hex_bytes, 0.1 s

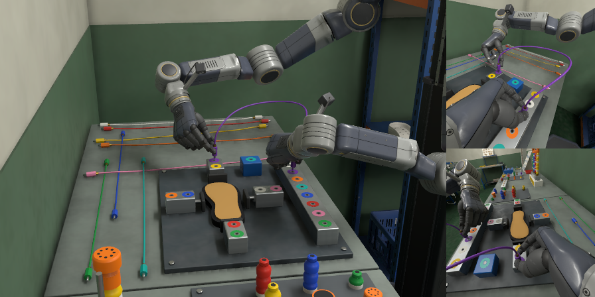R -28 508 1252, 66 75 -11, -21 5 -98, 1, tips 12 36 124, 16 60 125, 7 45 62, -10 43 56, -22 42 51. L 167 506 1171, 33 73 60, 85 5 -53, 2, tips 15 -35 125, 16 -58 125, 7 -45 63, -10 -43 55, -22 -42 51. Base. Camera 593, 0 38 93, 100 0 0

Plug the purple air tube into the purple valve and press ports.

7F58078047F98127F8FFF800800800800800800800800800800800800800800800800800800800800800FFF800800800800800800800800800800800800800800800800800800
